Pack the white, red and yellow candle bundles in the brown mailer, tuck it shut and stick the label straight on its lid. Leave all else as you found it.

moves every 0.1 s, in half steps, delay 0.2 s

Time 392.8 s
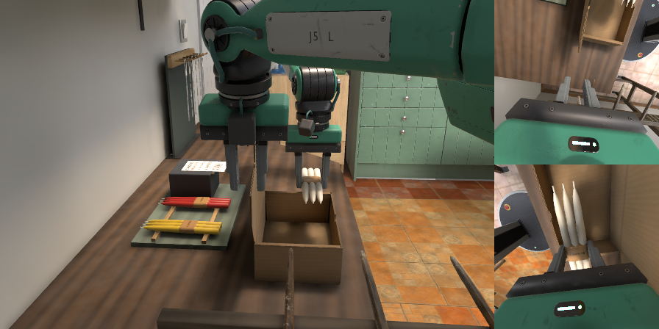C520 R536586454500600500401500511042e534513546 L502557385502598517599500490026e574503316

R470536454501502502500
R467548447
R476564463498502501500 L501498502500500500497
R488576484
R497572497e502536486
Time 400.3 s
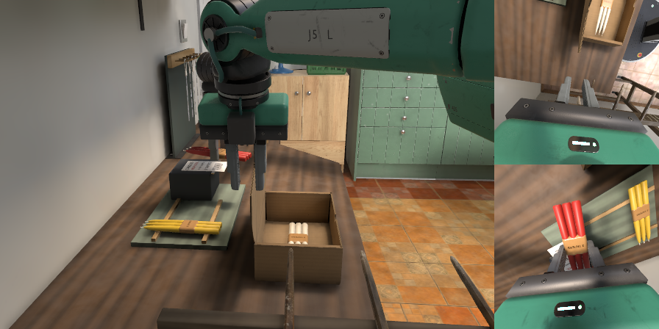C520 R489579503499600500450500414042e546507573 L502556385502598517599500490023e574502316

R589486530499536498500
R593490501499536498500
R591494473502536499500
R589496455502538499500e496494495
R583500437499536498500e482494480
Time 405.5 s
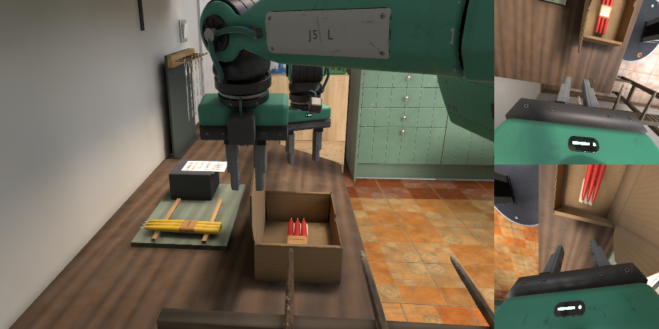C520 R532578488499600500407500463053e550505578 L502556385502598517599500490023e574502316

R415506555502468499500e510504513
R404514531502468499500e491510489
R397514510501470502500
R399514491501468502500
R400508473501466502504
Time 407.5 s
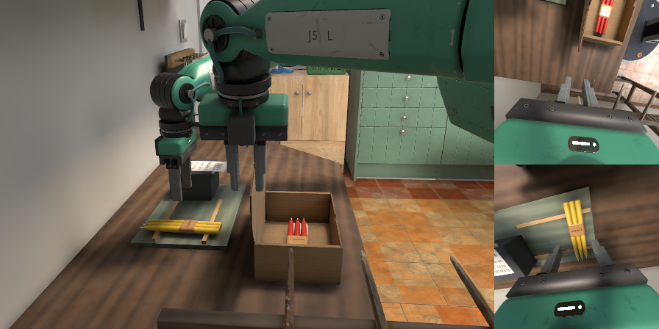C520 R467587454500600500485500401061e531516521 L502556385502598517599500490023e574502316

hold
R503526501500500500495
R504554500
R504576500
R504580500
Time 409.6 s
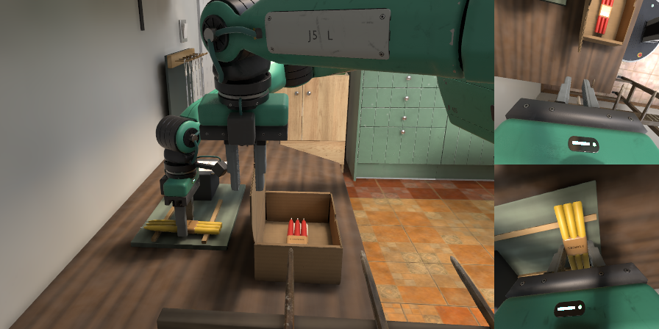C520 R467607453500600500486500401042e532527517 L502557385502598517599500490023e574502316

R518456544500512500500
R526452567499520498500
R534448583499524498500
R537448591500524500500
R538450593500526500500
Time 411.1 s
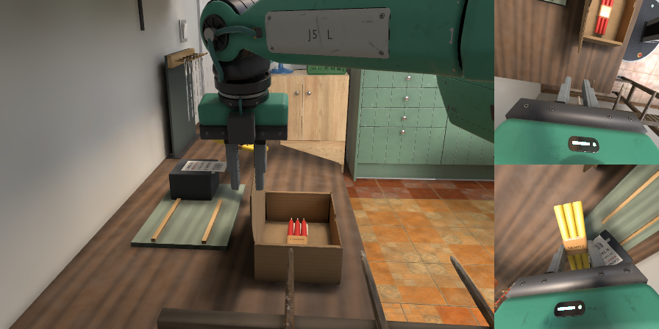C520 R503579510499600500429499429042e556505585 L502556385502598517599500490023e574502316

R590492441499534498500
R583494427499536498500
R572496416500536500500
R559500409500536500500e449496438
R546504404499538498500
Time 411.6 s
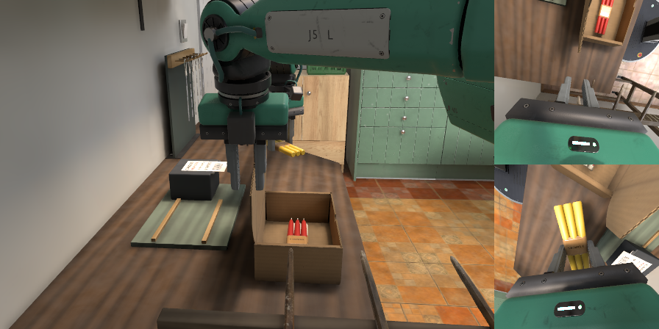C520 R526578495500600500410500457042e553504582 L502556385502598517599500490023e574502316

R534508401499538498500
R524512399500538500500
R517512398498538501500
R510514398498536501500e457514397
R505516401500534500500e463512400
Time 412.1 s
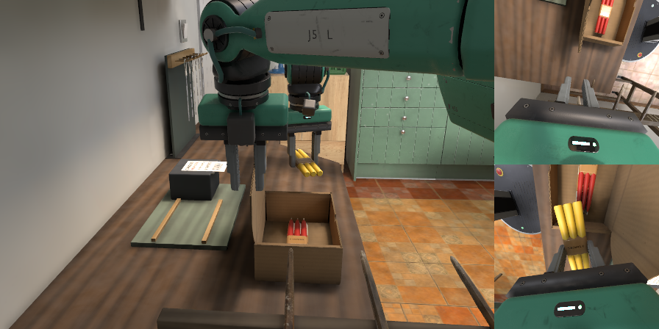C520 R535581465501600500400501495042e539507559 L502557385502598517599500490023e574502316

R503512420500528500500
R503508444498520501500
R503504472498512501500
hold
hold
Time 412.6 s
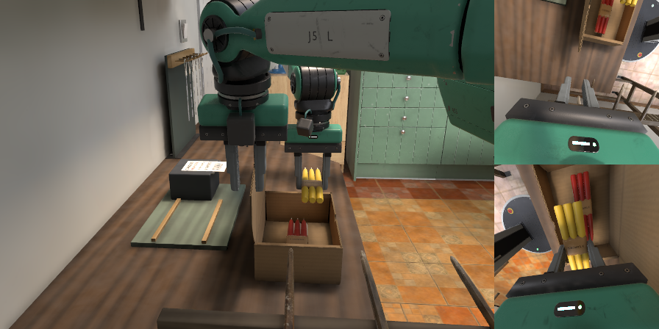C520 R536584448501600500401501515042e533510539 L502556385502598517599500490023e574502316

hold
hold
hold
R489514485
R474530468501498502500
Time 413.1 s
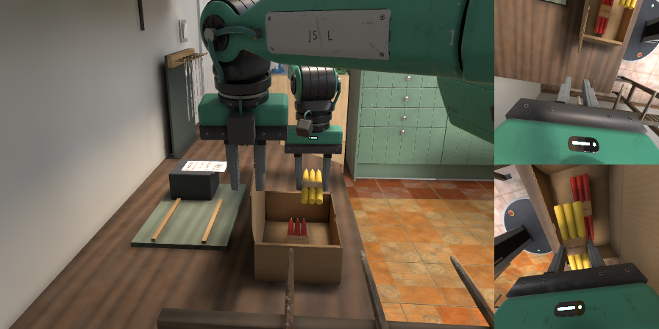C520 R535584448501600500401501515042e533510539 L502556385502598517599500490023e574502316

R466546454
R464556451
R476564467
R491564489
R500550500
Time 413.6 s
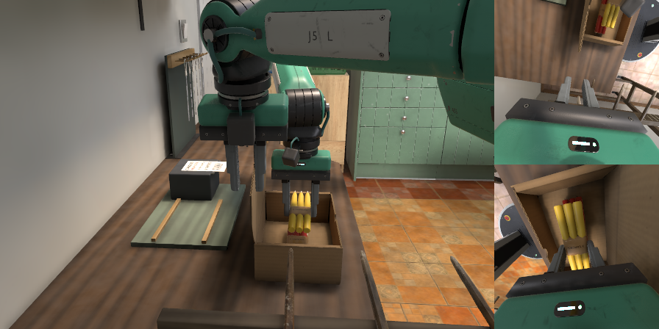C520 R527598437500600501401500514042e531518527 L502557384502598517599500490023e574502316

R501532502
R503516503
R503504501498500501511
hold
hold
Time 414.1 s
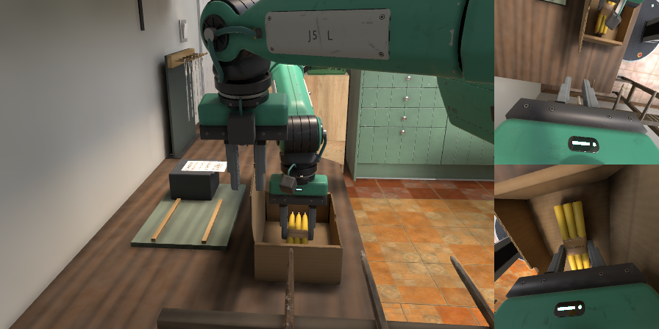C520 R527606437500600500401500514046e531524526 L502556385502598517599500490023e574502316

hold
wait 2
R501476502
R501452502
R501432502
R503424501
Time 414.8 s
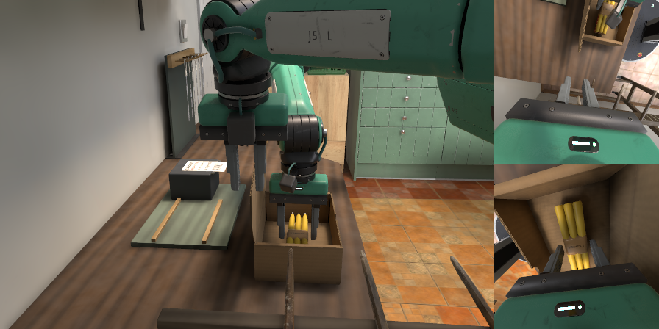C520 R527601437500600500401500514053e531521527 L502556385502598517599500490023e574502316

R503430501e498456501
R501448502e499468498
R501472502
hold
hold
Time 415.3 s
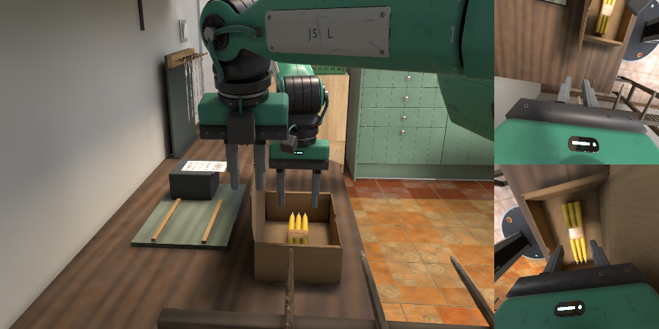C520 R527586437500600500401500514053e531512528 L502556385502598517599500490023e574501316

hold
B499500500
B493497502
B482491506
R506496504501500502500 B470485510
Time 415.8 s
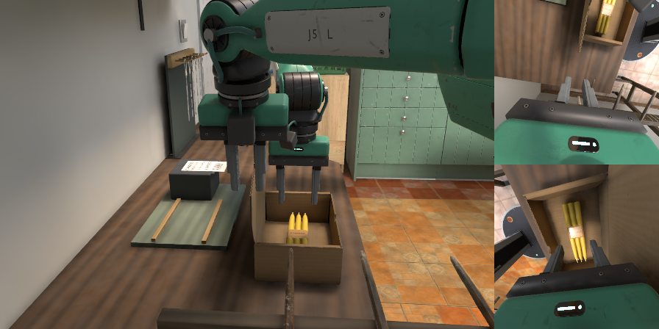C520 R528586437500600500401500514053e532512529 L503557384502598517599500490023e575501317

B459480513
B451476516
B448474517
B448474517
B450475516
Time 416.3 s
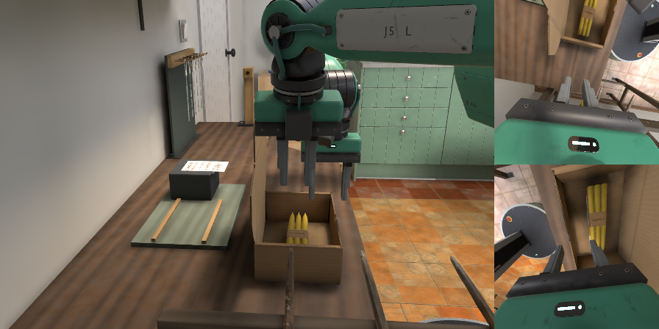C520 R552586443499600500400499508053e550511535 L530556390501598517600500495023e605501325

B457478514
B466483511
B476489508
B489495504
hold
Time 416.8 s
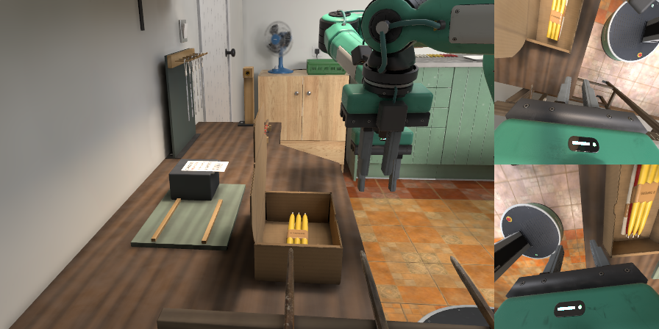C520 R573586451499600500400499504053e568512541 L554556396500599517600500500023e632501335

hold
hold
hold
hold
hold
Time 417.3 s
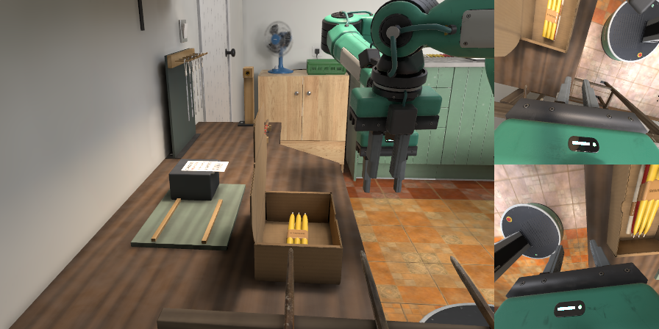C520 R573586450499600500400499504053e568511542 L554557396500598517600500500023e632501335

hold
R481486511 L471498504500504500500
R460472523 L442496507500510500500
R442460536 L415496511500510500500
R432454540 L397496510e421498567
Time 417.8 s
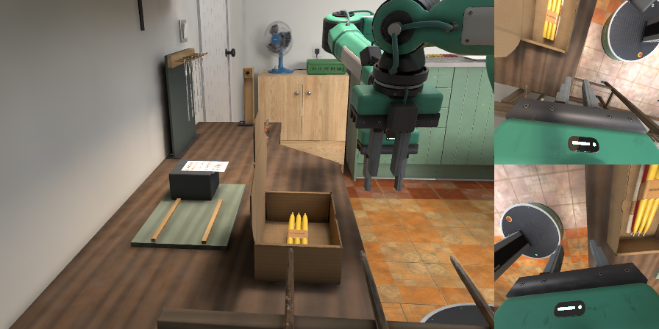C520 R571584452499600500400499503053e568510544 L550556396500598518600500498023e627502339

R426448541500502500500 L391496508
R428448540502502499494 L391494506498496501500
R429448542503504501500 L391496506498498501500
R428448540503504501492 L394498509499504503500
R426450541503504501500 L415506517499508503500
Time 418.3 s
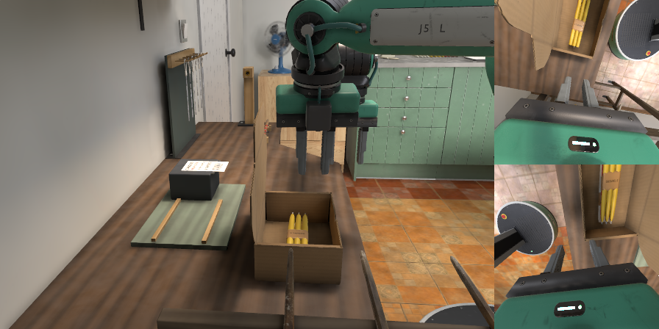C520 R551571462500600501400500505047e568503553 L521556398502598518600499495023e606502360

R426450541503504501492 L441512520499510503500
R426452541502504499500 L470508512
R425454539502502499493 L493500503
R422462536503502501500
R425474532503504501500
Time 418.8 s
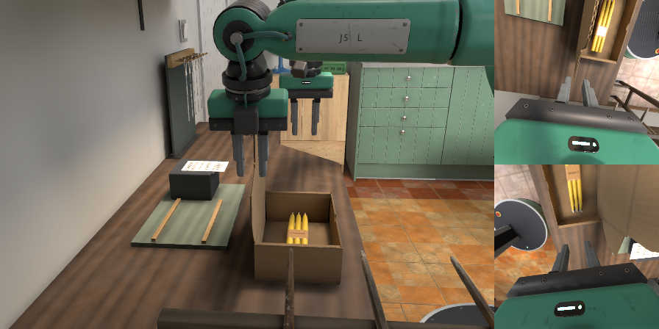C520 R530558473501600503400500508024e569498556 L504558401502598517599500489023e596505378

R437498527503504501500
R456516518503502501500
R477514508
hold
R503498501
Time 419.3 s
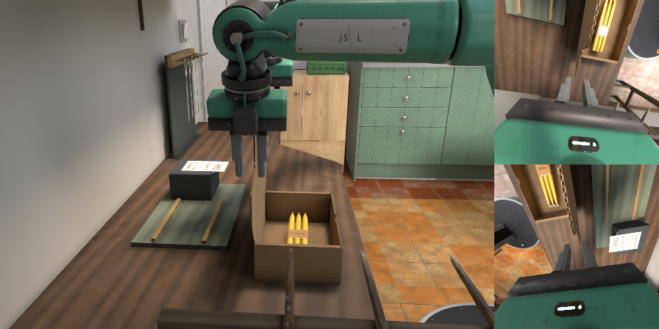C520 R512556479501600505401501511024e569499552 L503558401502598517599500489023e596505378

hold
R503502503 L503500503
R507520506500502500500 L503514505e490502518
R508540507500504500495 L504530509500500500495e491514515
R506550508 L505534511e494522511
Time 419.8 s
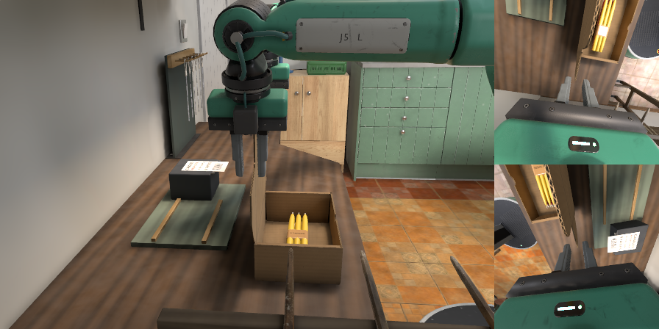C520 R513558479501600505401500511024e569500552 L503559401502598517599500489023e596505378

R504546505501500502495 L504538509500498500495e493524514
R505526502 L503536507
R504506500500500500500 L505528506
R503496501 L504514505
hold
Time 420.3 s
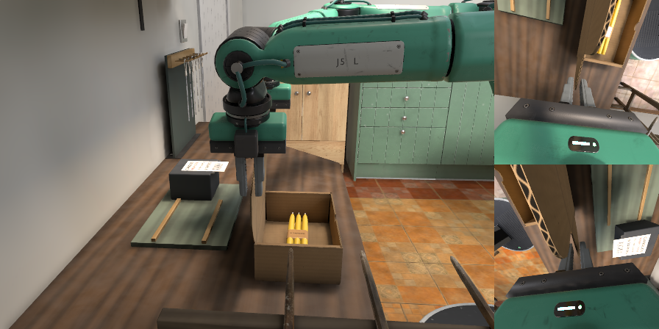C520 R513567481500600505401500512014e568504554 L504569403502599517600500490013e595510379

hold
R503498501500500500496
hold
hold
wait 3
R503498501500500500497
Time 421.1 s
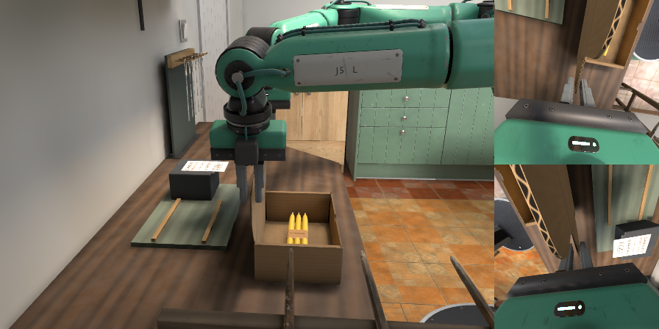C520 R513567481500600505401500512010e568504553 L504570403502598517600500490013e595510379

hold
R503498501500502500497 L504498500500500500496
R507498501501510502500
R513498499500518504500 L505498502500498500497
R519498498501526506500 L510498502501490502500
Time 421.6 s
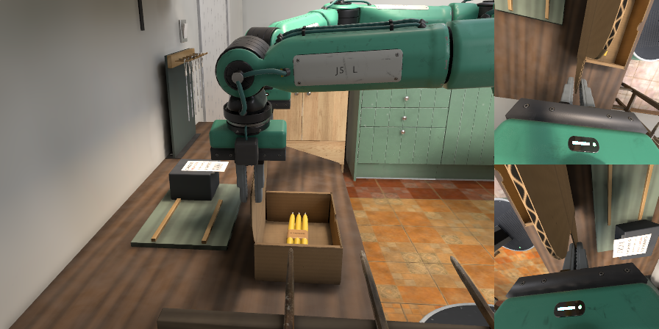C520 R514567480500600505401499516002e568504554 L504570403502598517600500490008e595510379

R520498495499530507500 L516498501500482504497
R522500494500532509505 L520498500501474506500
R523500492498534510500 L522498501503470505500
R523500492498536510500e501492502 L523498503503468505505e521496464
R523502492498536510500 L523500503503466505500e522492466
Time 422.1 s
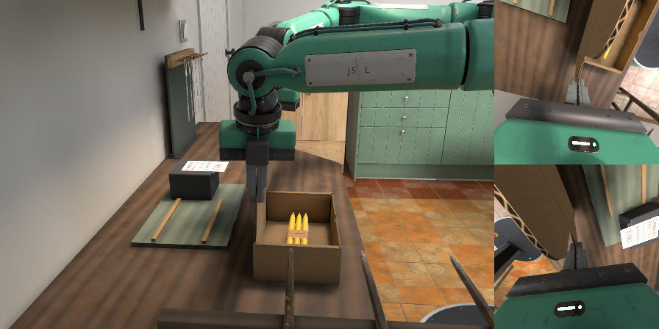C520 R518567480496600506408494540002e569503557 L506570403495598518600504506002e601510368

R522502490496536511500 L524500504503464505500
R521502488496538511500 L525500506505464506500
R519502489496538511500 L523502507505464506500
R518504487493536510500 L523502507505464506500
R518504487493536510500 L522500510505462506500
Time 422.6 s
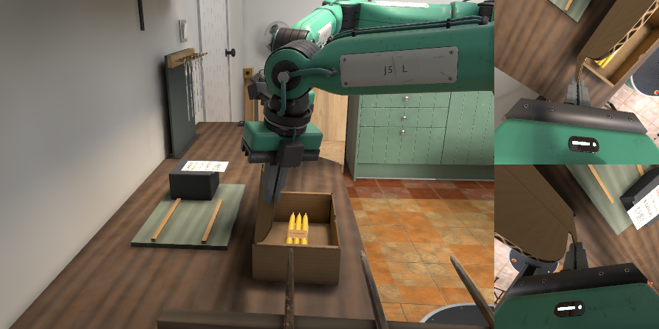C520 R524569477489599506431488571002e569501558 L513571404480596517590511542002e609508356

R516504488494536511500 L522502510507464506500
R516504486494536511500 L520502510507464506500e513498485
R516504486492536510500 L520504510507464506500e510496489
R516506486492536510500 L518502511509464505500e507494492
R514506487492534510500 L518504511509464505500e507502492
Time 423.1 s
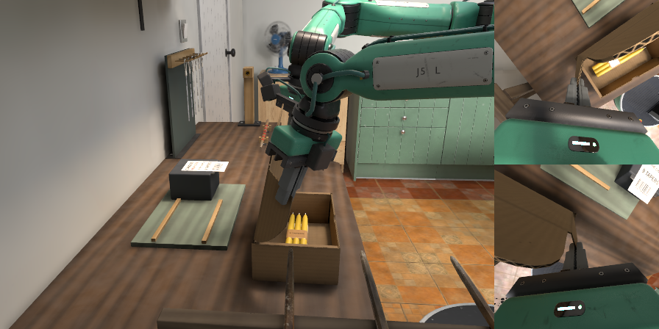C520 R528570473482598505461488591002e569500558 L518572406467593514569513571002e615507350

R511506486492534510500 L517502512509464505500e505500496
R510506484490534511500 L517504512509464505500e503506497
R511506486490536511500 L515504513511464504500e503510497
R509506487490536511500 L515504513511464506500e498508501
R509510487491534513500 L515506513511464506500e498508501
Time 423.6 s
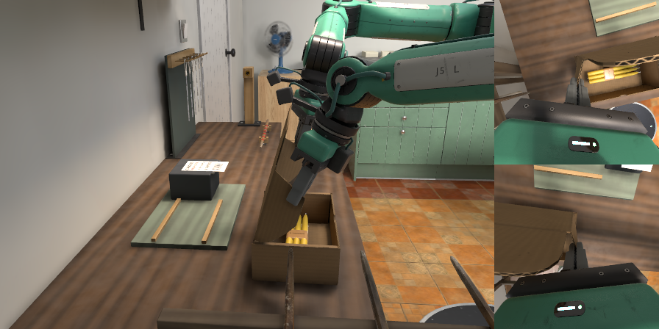C520 R531572469475597504495494600002e569501556 L522573409457590510540509591002e618507347

R509510487490532518500 L513504514511464506500e498508501
R515514489493526523500 L513504514512466508500
R521522493496518528500 L515506513513468509500
R524530495500508533500 L515512509514474516500
R525536497505500535500 L520518504511482524500
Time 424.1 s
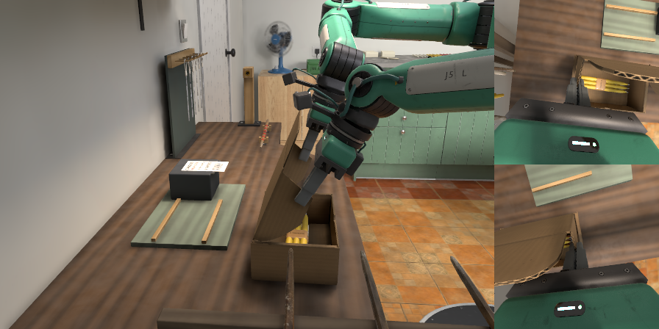C520 R534575465458591505521504598002e568503553 L525576413446584505509500600002e619511345

R522540501507498534500 L522524501507490530500
R521540502508498532500e497518469 L522526499504498533500
R517540503507498530500e498522461 L519528498502502534500
R514536502506498528500e499526463 L517530499502502534500
R511532504506498523500e500528467 L515530500502500532500e531560490
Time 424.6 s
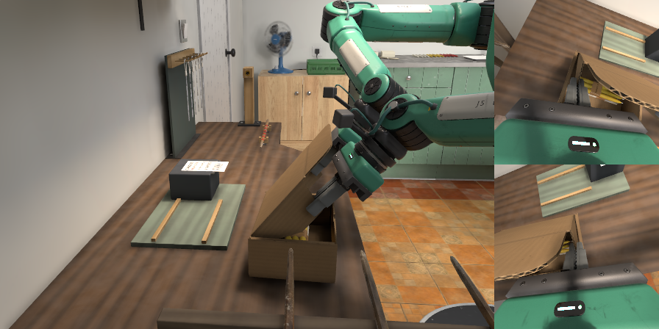C520 R539583465432573508518506598002e568506544 L530582413426567506502494600002e628523339

R509526505504500518500e501524473 L513526499501502530500e524552500
R505516506502500510500 L507520501499502527500
L507520501500500524500
R502500504 L503510503500500515500
L501500502499500507505
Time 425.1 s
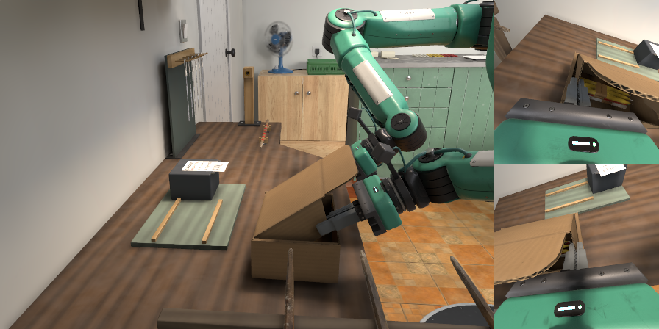C520 R541589465419557510515505599002e568510538 L533590412411544508506494600002e636538338

L501496502
L501496502500498504500
hold
hold
hold
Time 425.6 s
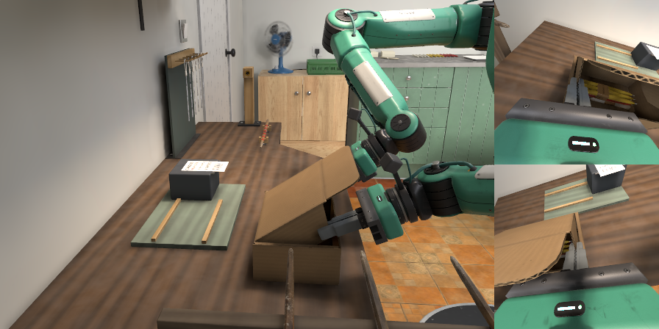C520 R541589465419558510516505599002e568510538 L533591413409540509507494600002e637539338

hold
hold
L499496503
hold
hold
hold
R503500501499500498512
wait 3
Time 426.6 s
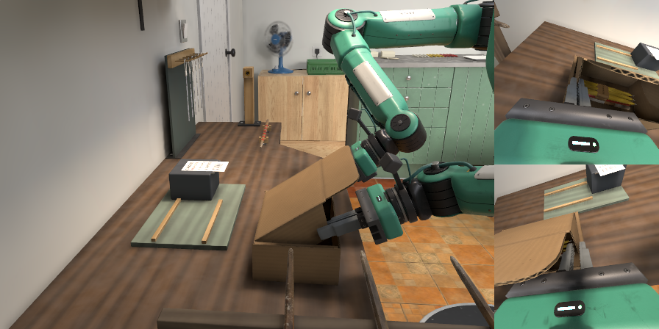C520 R541589465419558510516505599014e568511538 L533591413409540508506494600002e637539338

R513490500
R534474498
R543464502499500498500
R541464512498500496500
R528462531499500489504
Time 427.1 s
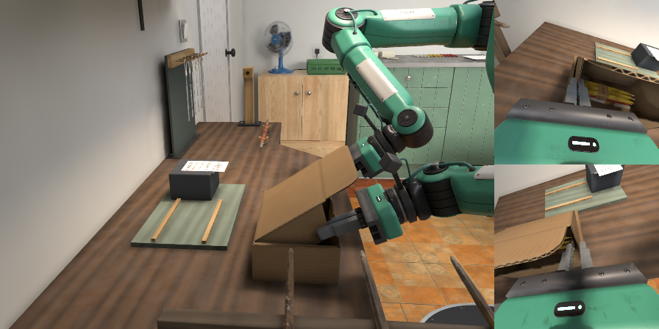C520 R547585465420559510516505599014e568509538 L533591413408539508506494600002e637539338

R508454556500500480500e503454573
R478448558497498475517
R445448538497498475500
R422464503497498475517
R414488467497498475500
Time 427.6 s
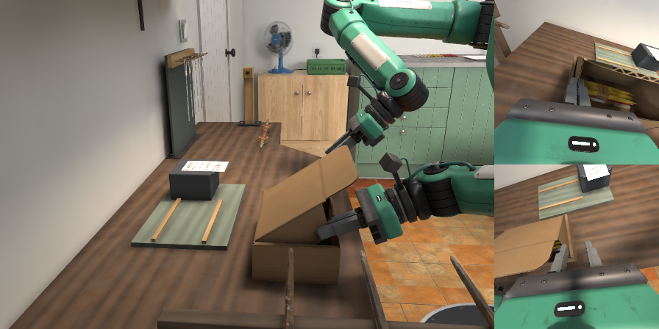C520 R544573475432572508515504599035e569498556 L533591413408539508506494600002e637539338

R418512445499498474517e493514457
R425528438499498474500
R429540436497498475511
R431546437497498475500
R434552438497498475500
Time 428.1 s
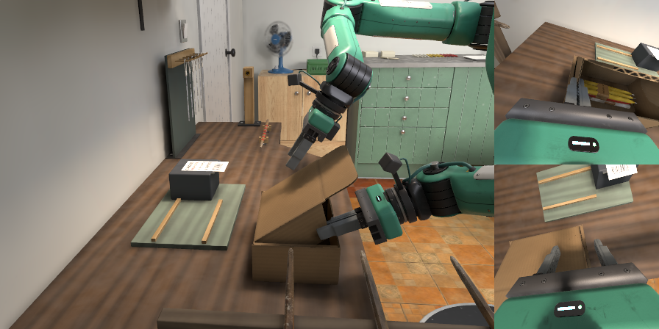C520 R522577461452588506514501599080e568503546 L533591413408539508506495600002e637540338

R436554437497498475500
R443552443499498478500
R454548453499498483500
R471550470499498487500
R491554489
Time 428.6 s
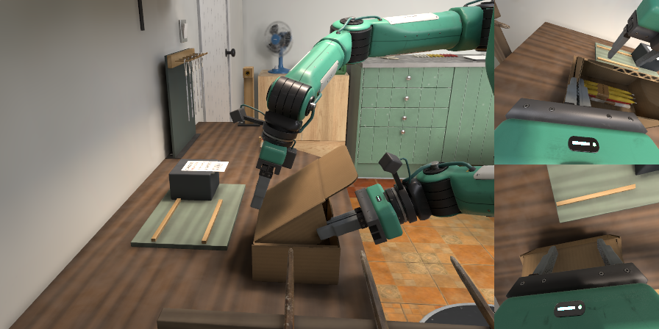C520 R505590445474596504513500599080e571518519 L533591413408539508506495600002e637539338

R503556501
R503552503
R505536502 L501496502500500500512
R507524501
hold
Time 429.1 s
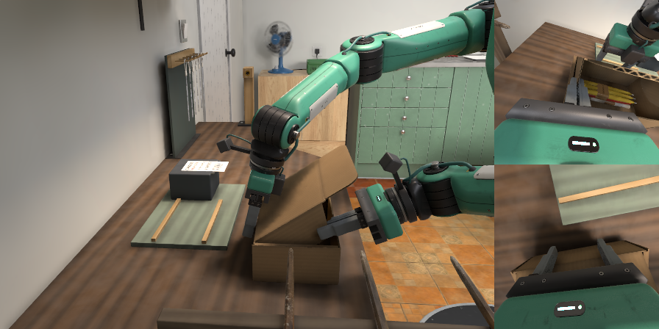C520 R503603443476597504512499599080e575527511 L533591412409540508506494600014e637539338

hold
L516492501
L539482499
L550476499
L546476499496502502500e521484484
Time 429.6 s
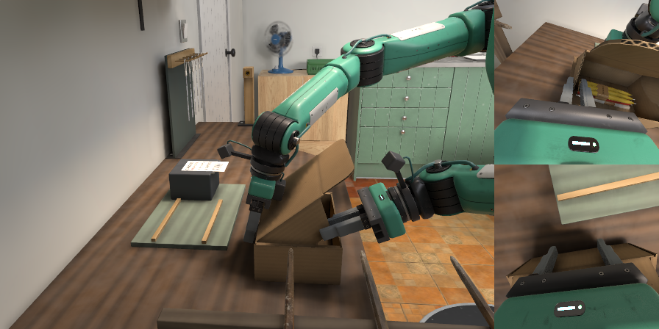C520 R503604443476597503512500599080e575528511 L538589412408540508506494600014e639539336

L539476504487506501500
L536470512476512500500
L536468516471516500507
L534468517470518501500
L533466518467518500510
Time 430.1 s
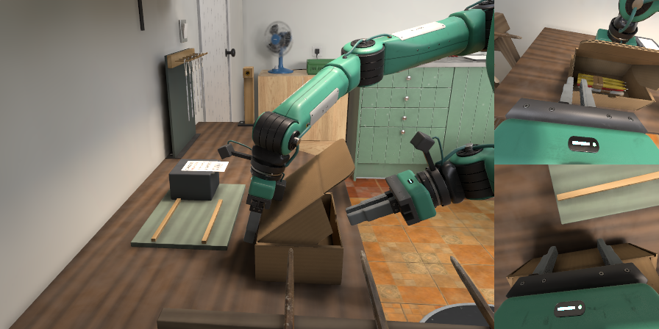C520 R503604443476597503512500599080e575528511 L548582414409540509514509599021e643533332

L533466520467516500500e489464496
L532466521470516501509e488464499
L527464521470516501500
L525464521467518500510
L520464524467518500500
